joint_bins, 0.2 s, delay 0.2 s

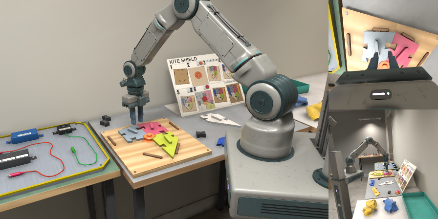R joints 36 45 6 95 -6 41 7, 527 -291 76, 0 0 -100, -57 -82 0, 28. Torso joints 597. Base. Camera 238 807 569, 14 -92 -37, -99 -15 -1

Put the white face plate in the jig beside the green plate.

150 122 127 141 129 121 111 65 128 128 128 128
